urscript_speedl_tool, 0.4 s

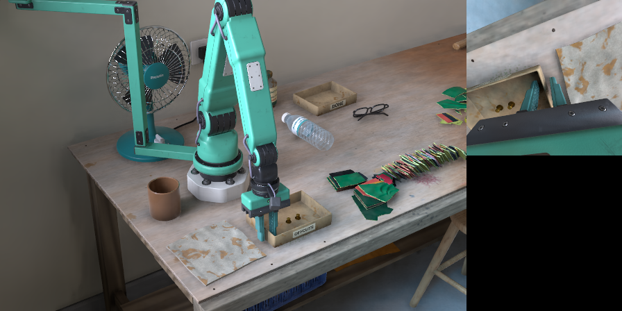R 73 1025 1345, 4 100 -9, -89 0 -45, 23. Camera 1805, -1 51 86, 100 1 0

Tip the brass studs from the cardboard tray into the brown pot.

speedl(in_tool([0.000, 0.000, 0.000, 0.00, -0.02, 0.00]), a=5)
rq_move(255)
